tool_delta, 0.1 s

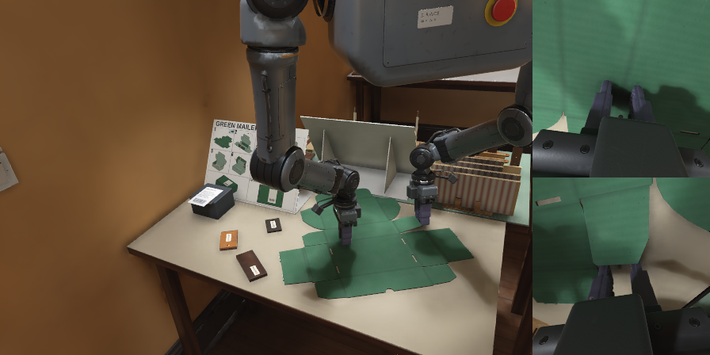R 417 765 1023, -1 98 -20, -10 20 98, 25. L 161 770 970, 0 100 0, 9 0 -100, 25. Base. Camera 1565, -5 48 88, 99 11 0

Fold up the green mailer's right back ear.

R505497502486504500499 L500500505500500500501 B500500500
